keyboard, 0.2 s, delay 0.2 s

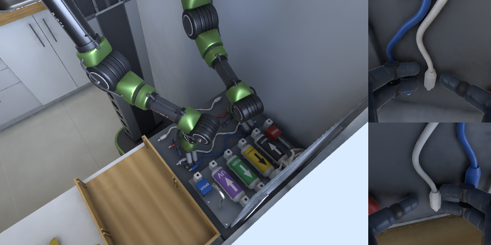R -41 804 364, -19 95 -26, 54 -12 -83, 25, tips 0 -21 129, 12 21 132, -12 21 130. L 207 804 525, 30 95 11, -58 9 81, 25, tips 0 22 129, 12 -21 130, -12 -21 130. Base. Camera 808, -3 83 55, 100 4 0

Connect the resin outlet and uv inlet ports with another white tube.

R> x8 thumb 0 5 0 index 0 -5 0 middle 0 -5 0 L> x9 thumb 0 -5 0 index 0 5 0 middle 0 5 0
